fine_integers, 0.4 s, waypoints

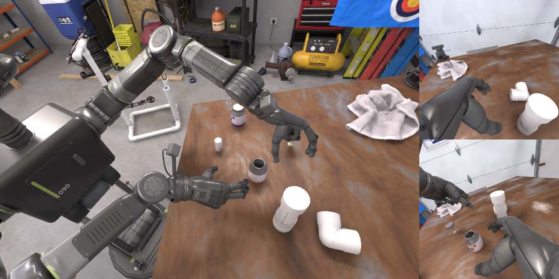R 529 220 1081, 5 78 -62, 100 -6 0, 84, tips 15 -3 124, 24 96 126, 6 97 125, -10 40 66, -21 39 59. L 666 326 1137, 31 -38 -87, -78 -62 -1, 74, tips 15 -2 125, 24 -91 126, 7 -91 125, -10 -40 66, -21 -39 59. Camera 666 -14 1590, -39 50 -77, 86 49 -12
52890,21999,108085,-17425,-16379,-8471,8401,1528,-261,12435,2354,9621,12551,602,9659,12529,-993,4000,6639,-2098,3935,5926,66623,32637,113705,25624,-12432,6785,7446,1515,-165,12473,2368,-9134,12581,656,-9087,12541,-969,-4008,6575,-2149,-3938,5944

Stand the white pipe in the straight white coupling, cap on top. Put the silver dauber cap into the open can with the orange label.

57932,27277,100932,-15659,-14374,-10470,8417,1536,-284,12431,2330,9633,12498,589,9580,12529,-982,4016,6587,-2151,3927,5891,65334,45598,107603,28350,-12159,1740,7447,1543,-129,12475,2365,-9155,12579,652,-9107,12542,-970,-4014,6595,-2130,-3944,5944
